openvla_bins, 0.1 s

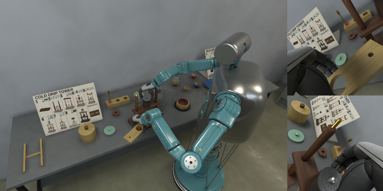R 20 16 1294, 0 76 65, -94 -23 26, 58, tips 14 9 125, 21 81 126, 4 82 125. L -28 199 1119, -2 76 65, 78 42 -46, 53, tips 15 -12 124, 21 -80 126, 4 -80 125. Base. Camera 1104, 2 -76 -65

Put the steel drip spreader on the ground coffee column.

128 119 121 128 128 128 196 129 127 128 128 129 128 128 130 128 128 128 128 128 128 128 102 128 128 128 128 128 128 128 128 128 128 128 128
